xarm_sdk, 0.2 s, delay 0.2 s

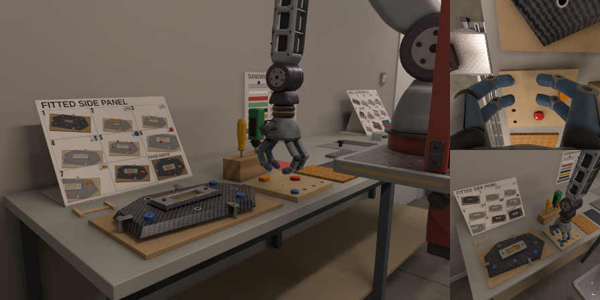R 542 50 73, 1 0 -100, 100 5 1, 33, tips 19 -25 131, 18 25 131, -18 25 131, -18 -25 131. Camera -37 820 311, 71 -68 -18, -69 -72 0
arm.set_servo_cartesian([541.7, 50.1, 73.4, 179.3, -0.2, 92.7])
arm.set_gripper_position(225)
arm.move_thumb(18.6, -24.8, 130.9)
arm.move_index(18.4, 24.6, 130.6)
arm.move_middle(-18.4, 24.9, 130.6)
arm.move_ring(-18.4, -24.9, 130.7)

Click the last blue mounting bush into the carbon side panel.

arm.set_servo_cartesian([508.6, 15.9, 43.0, 179.3, -0.1, 93.1])
arm.move_index(18.4, 24.2, 130.1)
arm.move_middle(-18.4, 25.5, 130.6)
arm.move_ring(-18.4, -24.5, 130.1)
